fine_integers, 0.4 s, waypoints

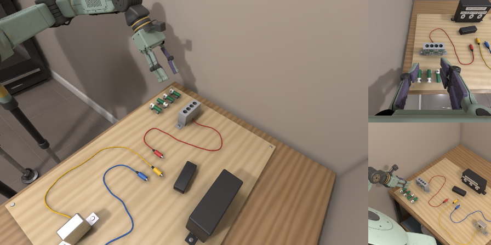R 751 66 124, 51 -47 -72, -67 -74 0, 49. Base. Camera 733 -494 530, 11 64 -76, 99 -6 9
75114,6555,12433,25083,-9713,10030,4883,0,0,0

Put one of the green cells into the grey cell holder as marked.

74888,11681,6821,26738,-10318,7260,2243,9,7,-1
